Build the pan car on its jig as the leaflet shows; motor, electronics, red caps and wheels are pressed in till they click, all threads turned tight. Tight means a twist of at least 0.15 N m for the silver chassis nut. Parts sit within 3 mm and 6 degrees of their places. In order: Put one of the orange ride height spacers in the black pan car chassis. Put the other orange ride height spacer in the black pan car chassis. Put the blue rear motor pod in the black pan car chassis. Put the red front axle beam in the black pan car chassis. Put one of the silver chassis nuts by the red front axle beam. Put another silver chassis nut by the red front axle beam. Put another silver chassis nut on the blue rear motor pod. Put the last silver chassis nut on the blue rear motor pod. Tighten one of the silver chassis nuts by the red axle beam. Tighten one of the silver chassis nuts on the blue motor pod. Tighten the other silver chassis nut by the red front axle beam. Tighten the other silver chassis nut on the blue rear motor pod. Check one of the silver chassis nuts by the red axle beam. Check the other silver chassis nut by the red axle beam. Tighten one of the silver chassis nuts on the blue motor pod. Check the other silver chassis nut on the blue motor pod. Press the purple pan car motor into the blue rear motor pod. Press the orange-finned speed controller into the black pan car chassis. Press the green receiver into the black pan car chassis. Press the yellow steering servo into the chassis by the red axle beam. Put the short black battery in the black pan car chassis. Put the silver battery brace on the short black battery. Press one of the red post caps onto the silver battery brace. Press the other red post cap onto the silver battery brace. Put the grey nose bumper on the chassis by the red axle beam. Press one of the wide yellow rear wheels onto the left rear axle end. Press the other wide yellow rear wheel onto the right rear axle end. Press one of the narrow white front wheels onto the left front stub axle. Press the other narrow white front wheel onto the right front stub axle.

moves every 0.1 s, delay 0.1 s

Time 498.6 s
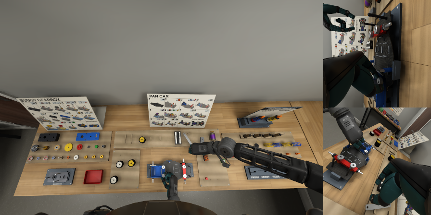C569 R555695253502600501400502502017t515525624i515570625m507544574r490540566e638592220 L503710215438570534449496414009t515470624i516437624m507455563r490457556e435645185 E500569

Li500499500
Li500502500
hold
L500500500500495500500
L500500502500486500500
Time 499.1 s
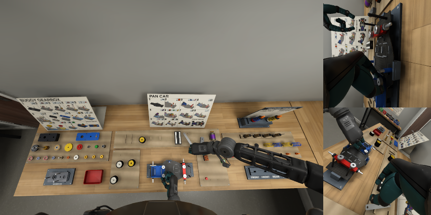C569 R555695253502600501400502502017t515525624i515570625m507544574r490540566e638592220 L503710215438570534449496414011t515472624i516436624m507455563r490457556e435645185 E500569

L501500502499479500500
L501500503500476500500
L501500503500476500500
L500500503500476500500e526498506
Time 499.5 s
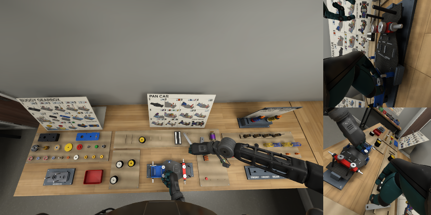C569 R555695253502600501400502502017t515525624i515570625m507544574r490540566e638592220 L503710215432570519469496405011t515472624i516437624m507455563r490457556e444644182 E500569

L500500502500481500500e518500511
hold
Lt500501500m500500501r500500501
hold
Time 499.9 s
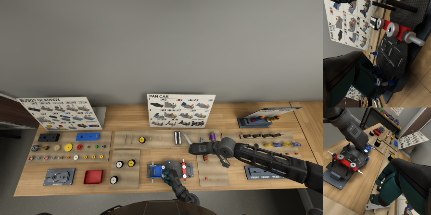C569 R555696253502600501400502502017t515525624i515570625m507544574r490540566e638593220 L503711216429570499498497400011t515472624i516437624m507455563r490457556e451644185 E500569

hold
Lt500496501i499496501m500501511r500502510
hold
L500499500t500495500
